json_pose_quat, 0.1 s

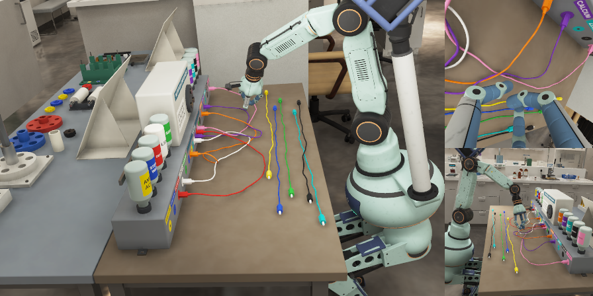R 370 -291 98, 13 -48 -87, -36 -84 41, 18, tips 0 -19 146, -10 -6 127, -17 10 147. Base. Camera 560 1313 767, -4 -88 -47, -99 9 -9
{"arm": {"position": [0.370, -0.291, 0.098], "rotation": [0.236, 0.952, -0.161, 0.109], "gripper": 0.018, "thumb": [0.000, -0.019, 0.146], "index": [-0.010, -0.006, 0.127], "middle": [-0.017, 0.010, 0.147]}, "base": [0.000, 0.000, 0.000]}

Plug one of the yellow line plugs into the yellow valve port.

{"arm": {"position": [0.352, -0.333, 0.097], "rotation": [0.245, 0.933, -0.239, 0.108], "index": [-0.010, -0.006, 0.128], "middle": [-0.016, 0.010, 0.146]}}
